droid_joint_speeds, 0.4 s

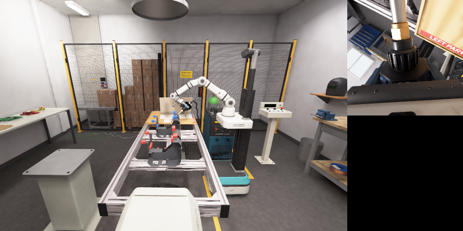R joints 6 48 76 18 107 152, 548 10 217, -72 37 -59, 6 -81 -58, 78. Torso joints 605. Base. Camera 733 1636 638, -2 -96 -30, -100 2 0

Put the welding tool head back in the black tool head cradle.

[0.11, -0.42, 0.37, 0.02, 0.01, 0.15, 0.38, 0.000, 0.000, 0.000, 0.000]
